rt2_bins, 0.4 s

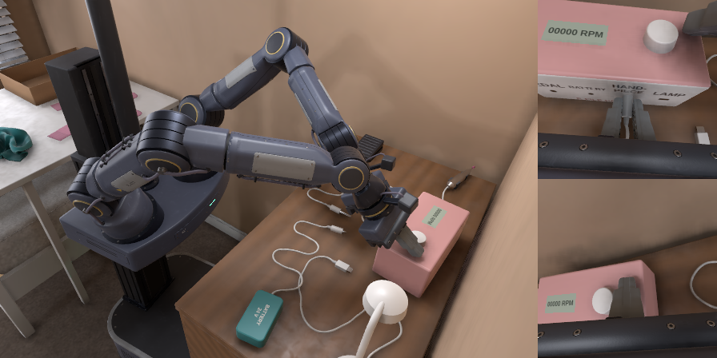R 751 -54 107, 67 14 -73, -18 -92 -34, 0. L 682 33 51, 65 -16 -74, -23 -97 0, 13. Base. Camera 728 -623 675, -36 69 -63, 88 47 1

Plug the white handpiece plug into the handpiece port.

0 128 128 128 128 128 128 255 128 128 128 128 128 128 176 128 128 128
